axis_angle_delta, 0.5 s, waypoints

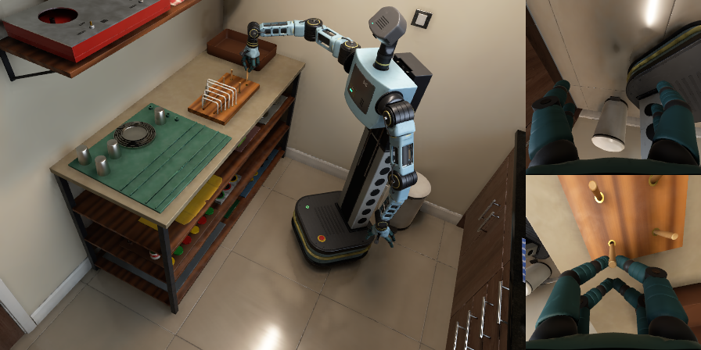R 444 -596 970, 1 -1 -100, 56 -83 1, 4, tips 18 -11 131, 19 9 131, -19 5 130, -19 -6 130. L -63 328 481, -31 -5 -95, 70 -68 -19, 112, tips 19 66 131, 19 -66 131, -19 -66 131, -19 66 131. Base. Camera 1006 1264 2128, -25 -65 -72, -96 27 10

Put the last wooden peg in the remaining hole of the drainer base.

right position: 0.0 0.0 -1.1; rotation: 0.11 -0.98 0.14 0.2; gripper: 0.0; thumb: 0.0 1.2 -0.5; index: 0.0 -2.1 -1.1; middle: 0.0 -1.7 -1.0; ring: 0.0 1.6 -0.9
left position: 0.0 0.0 0.0; rotation: 0.51 -0.86 -0.02 0.1
base: 0.0 0.0 0.0
